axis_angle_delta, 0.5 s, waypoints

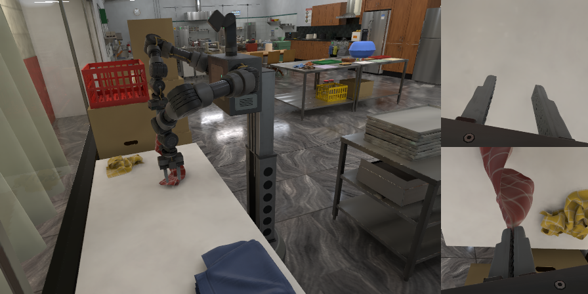R 446 -180 1129, 5 -16 -99, 95 32 0, 2. L 455 251 960, 0 -7 -100, -100 -7 0, 45. Base. Camera 553 1417 1604, -26 -88 -40, -95 30 -5

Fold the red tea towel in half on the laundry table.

right position: -0.9 -5.5 -4.4; rotation: -0.13 -0.07 -0.99 5.2; gripper: 0.0
left position: 0.0 -0.5 -0.7; rotation: 0.87 0.05 -0.48 1.9
base: 0.0 0.0 0.0
